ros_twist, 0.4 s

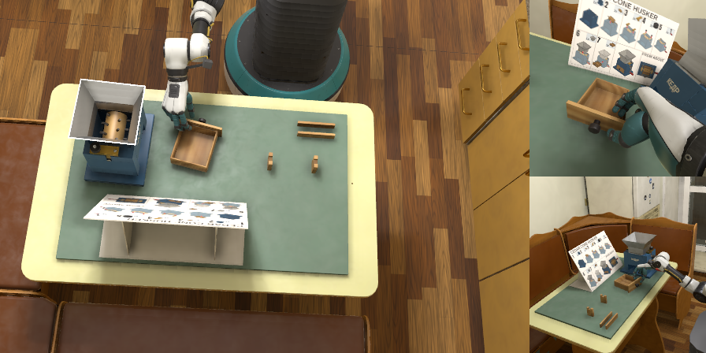R 656 -361 64, 24 29 -92, 95 -26 17, 32, tips 15 23 125, 23 70 125, 6 70 126, -10 40 67, -21 39 60. Base. Camera 1472 -229 1817, -35 6 -94, -4 100 8

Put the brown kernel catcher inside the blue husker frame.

twist: {linear: {x: 0.008, y: 0.013, z: -0.036}, angular: {x: 0.00, y: 0.00, z: 0.00}}
gripper: {position: 0.032}
thumb: {thumb_x: 0.000, thumb_y: 0.000, thumb_z: 0.000}
index: {index_x: 0.000, index_y: 0.000, index_z: 0.000}
middle: {middle_x: 0.000, middle_y: 0.000, middle_z: 0.000}
ring: {ring_x: 0.000, ring_y: 0.000, ring_z: 0.000}
little: {little_x: 0.000, little_y: 0.000, little_z: 0.000}
cmd_vel: {linear: {x: 0.000, y: 0.000}, angular: {z: 0.000}}
